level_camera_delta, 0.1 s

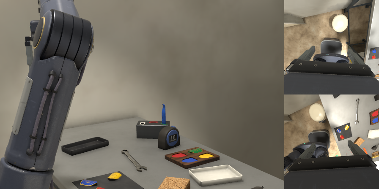R -213 161 1066, 0 100 0, 97 0 25, 110. L -563 210 1063, 0 100 0, 97 0 25, 110. Base. Camera 464, 0 21 98, 100 2 0

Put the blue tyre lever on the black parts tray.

R500500500 L500500500500500500500 B518499527
